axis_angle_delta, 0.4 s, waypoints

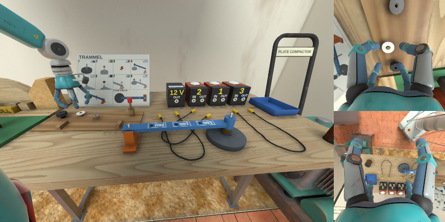R 421 -268 415, 0 0 -100, 0 100 0, 126, tips 0 -73 123, 72 0 123, 0 72 123, -72 0 123. L 281 650 73, 0 -1 -100, -29 -96 1, 58, tips 0 36 122, 36 0 123, 0 -36 123, -36 0 123. Base. Head 36 28. Camera 150 54 279, 71 52 -47, 59 -81 0

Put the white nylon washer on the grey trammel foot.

right position: 0.0 0.0 0.0
left position: 0.1 0.1 -1.1; rotation: 0.02 0.01 1.00 3.0; gripper: 4.5; thumb: 0.0 -0.7 -0.1; index: -1.2 0.0 -0.2; middle: 0.0 1.2 -0.2; ring: 1.2 0.0 -0.2
